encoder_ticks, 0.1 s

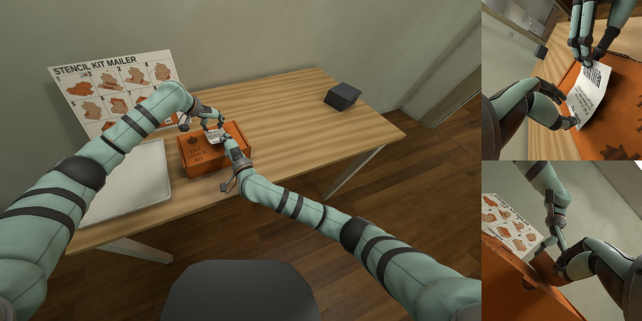R joints 39 19 -56 96 105 47 -98, 545 61 895, 79 39 -48, 45 17 88, 0, tips 13 35 104, 17 44 104, 4 42 105. L joints 63 36 -39 76 90 -74 -13, 624 105 887, 19 6 -98, -38 93 -2, 36, tips 13 -15 105, 17 -63 106, 3 -63 105. Torso joints 224. Base. Head 0 46. Camera 150 0 1337, 58 0 -82, 0 -100 0
2488,2263,1415,3140,3246,2588,933,0,13,35,104,17,44,104,4,42,105,2764,2462,1600,2913,3077,1205,1899,36,13,-15,105,17,-63,106,3,-63,105,224,0,0,2048,2047,2571

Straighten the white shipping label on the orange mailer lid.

2493,2275,1410,3136,3248,2562,964,0,16,53,96,17,34,100,4,34,100,2764,2462,1600,2913,3077,1205,1899,36,13,-15,105,17,-63,106,3,-63,105,224,0,0,2048,2047,2571
